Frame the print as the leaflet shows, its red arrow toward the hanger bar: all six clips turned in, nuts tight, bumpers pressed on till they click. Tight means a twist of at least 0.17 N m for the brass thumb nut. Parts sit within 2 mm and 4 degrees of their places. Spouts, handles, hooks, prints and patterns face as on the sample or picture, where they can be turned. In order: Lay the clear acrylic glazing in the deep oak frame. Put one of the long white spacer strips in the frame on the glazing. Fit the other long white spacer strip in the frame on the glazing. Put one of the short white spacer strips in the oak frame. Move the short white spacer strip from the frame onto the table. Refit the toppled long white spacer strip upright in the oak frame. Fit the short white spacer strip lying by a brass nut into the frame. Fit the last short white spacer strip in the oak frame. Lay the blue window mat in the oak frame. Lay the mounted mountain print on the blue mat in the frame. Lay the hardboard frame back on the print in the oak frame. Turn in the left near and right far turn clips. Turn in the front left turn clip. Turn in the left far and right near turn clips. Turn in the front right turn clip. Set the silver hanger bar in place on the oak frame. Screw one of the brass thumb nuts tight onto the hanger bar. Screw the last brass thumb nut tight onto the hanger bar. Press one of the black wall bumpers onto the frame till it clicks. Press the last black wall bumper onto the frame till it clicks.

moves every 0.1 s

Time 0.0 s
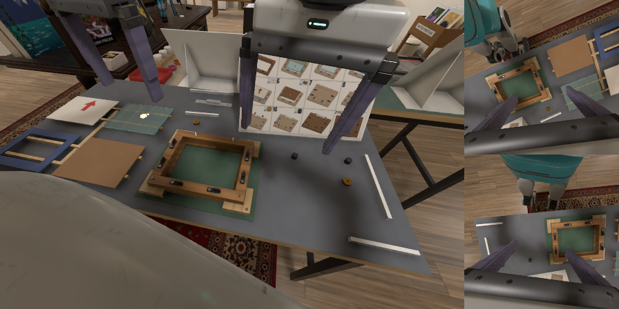C551 R521550304500600500410500544128e581492260 L448545334500600500411500545128e390486286

hold
hold
L500501502501500499500
L501503506502500498500
L501504510503500497500
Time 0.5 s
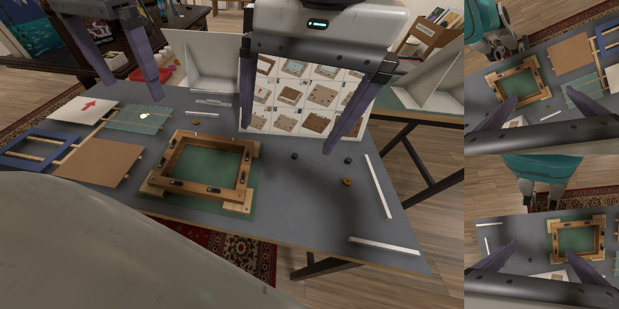C551 R521550304500600500410500544128e581492260 L448546336502600503411500545128e390486286

L502506513504500495500e494506499
L503507517506500494500e492508498
L503508521508500493500e491511499
L504508524509500492500e489514499
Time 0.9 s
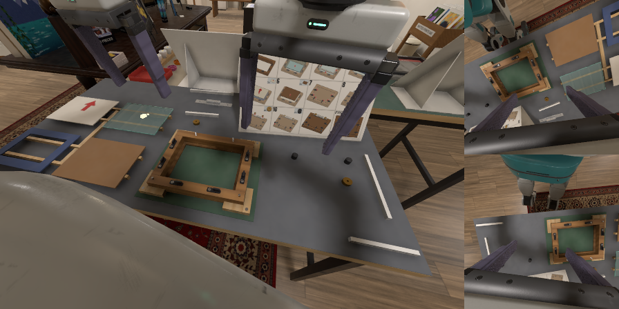C551 R521550304500600500410500544128e581492260 L449549344512599512411505545128e386490286

L506508527510500491500e489516500
L507509529511501490500e488518500
L509508532513502489500e487521500
L511507533514502488500e487524501
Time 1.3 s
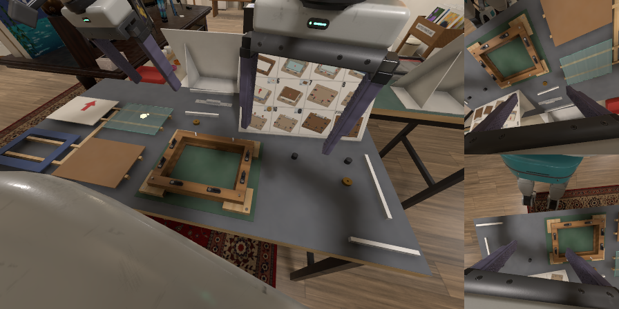C551 R521550304500600500410500544128e581492260 L453553357528592529413511548128e381498286

L514506534515503488500e488526502
L517504535517504487500e489528503
L521501533518505487500e489531503
L525497530519506486500e491533505
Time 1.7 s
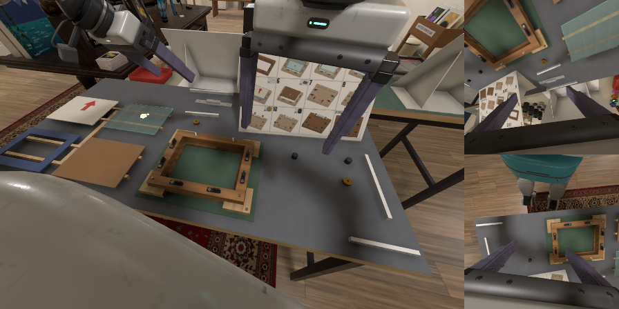C551 R521550304500600500410500544128e581492260 L461554372547574547420515558128e376510288

L530494527521507485500e493534505
L535489523522508484500e496536507
L540484517523509484500e499539510
L543477511524509483500
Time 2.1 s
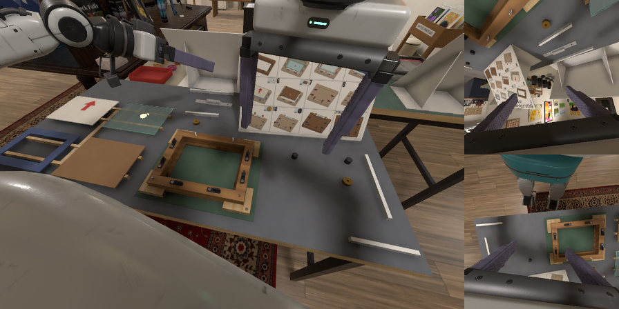C551 R521550304500600500410500544128e581492260 L478548381569542559432511572128e375527291

L543470506526510483500
L537464504529509484500e507532512
L526458505533506487500e509526511
L515453505536504492500e510521511
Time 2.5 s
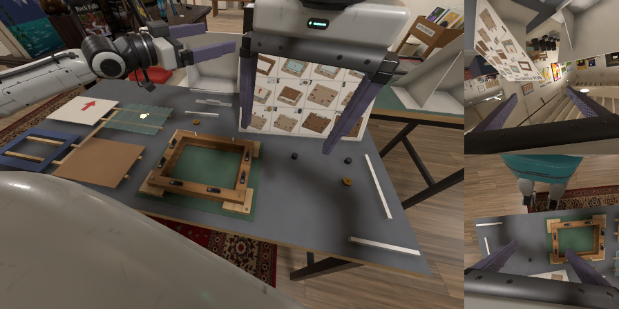C551 R521550304500600500410500544128e581492260 L492531382581497559442488580128e378541296

L509453503538502497500e510517511
L507452497540501500500e512515512
L509454488542502502500e512513512
L513460479544503505500
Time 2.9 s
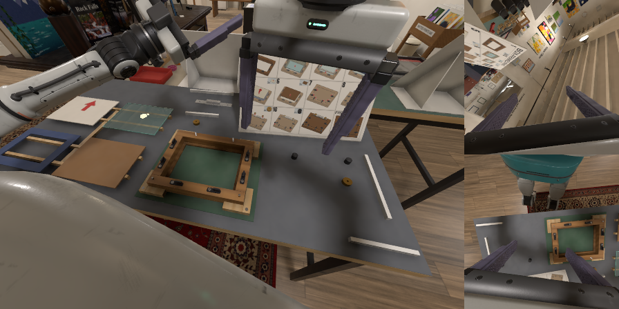C551 R521550304500600500410500544128e581492260 L496511379583465543445442560128e383548302

L518469472545503507500
L522479466544504508500
L525490462543506509500
L527502460542507511500
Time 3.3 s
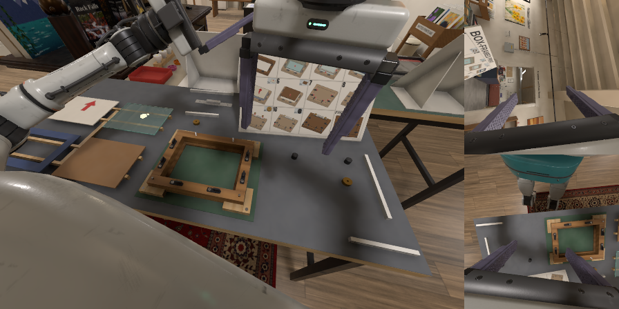C551 R521550304500600500410500544128e581492260 L506503363590458509457410511128e389550308

L528514461541508513500
L526524463540508514500
L523533468539509515500
L520541475537509517500
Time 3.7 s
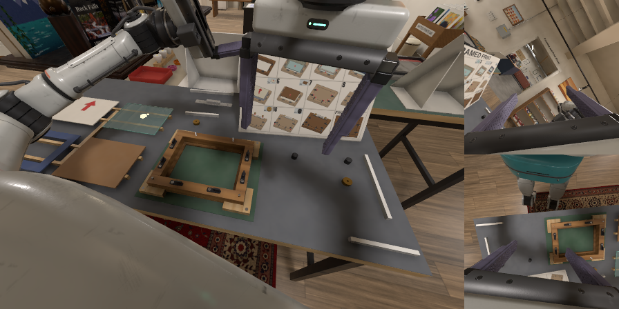C551 R521550304500600500410500544128e581492260 L517516348596483477475412459128e397548315

L516547481535509519500
L510550487534510520500
L504551494532511521500
L497552499531512522500
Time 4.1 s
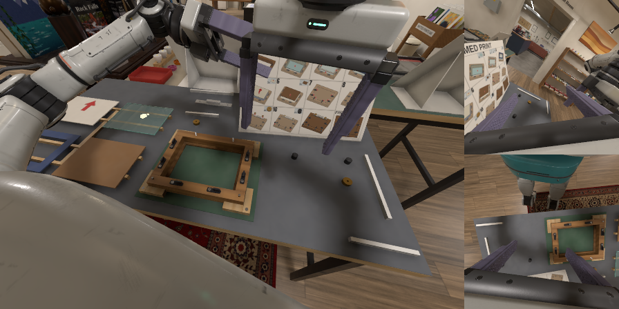C551 R521550304500600500410500544128e581492260 L520538343589528465488439422128e404544321

L490550503529513522500
L484546508527513523500
L478541512525513524500
L473535515523512524500
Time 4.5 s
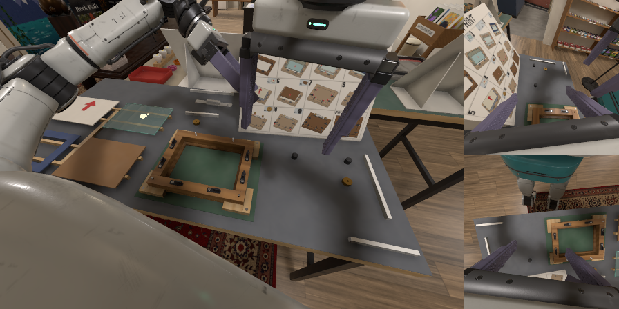C551 R521550304500600500410500544128e581492260 L512558348565569469486470405128e412538325

L470528518521512523500
L468520519518511522500
L468513520515509522500
L468507520514507520500
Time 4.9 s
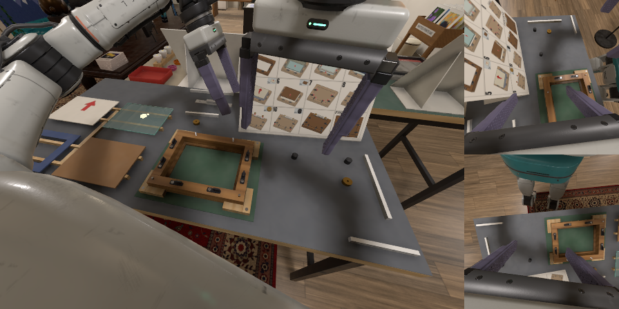C551 R521550304500600500410500544128e581492260 L498565357534593483478490403128e417531328

L470502518512506518500
L472498516509504517500
L476496514508503515500
L480495511507503512500
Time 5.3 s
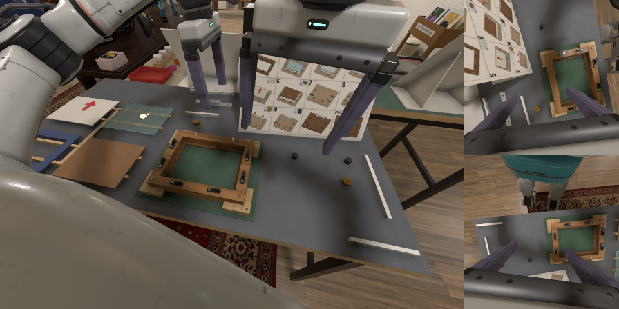C551 R521550304500600500410500544128e581492260 L486564363510599495473498404128e421525328

L483495509505502509500
L488495507503501507500
L492497504502500505500
L496499502501500503500
